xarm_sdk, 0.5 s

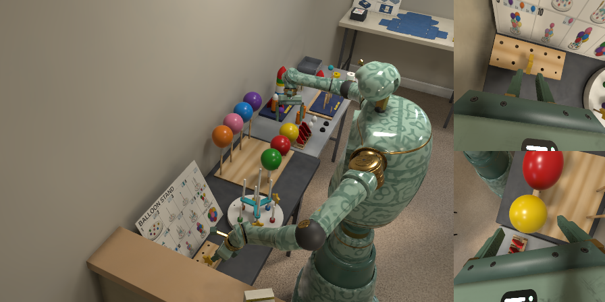R 417 -429 224, -16 41 -90, 93 36 0, 109. L 498 427 122, 49 -7 -87, -14 -99 0, 27. Base. Camera 161 1460 1497, 23 -75 -62, -95 -32 4
right.set_servo_cartesian([417.2, -428.8, 224.4, 179.9, -26.1, 111.1])
right.set_gripper_position(843)
left.set_servo_cartesian([497.5, 427.2, 122.4, 179.7, -29.7, -8.1])
left.set_gripper_position(212)
base.move(0.0, 0.0, 0.0)

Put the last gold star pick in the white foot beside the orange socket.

right.set_servo_cartesian([416.9, -429.0, 224.6, 179.9, -26.1, 111.1])
left.set_servo_cartesian([521.1, 424.0, 83.6, 180.2, -29.4, -8.8])
base.move(-0.1, 0.1, 0.0)
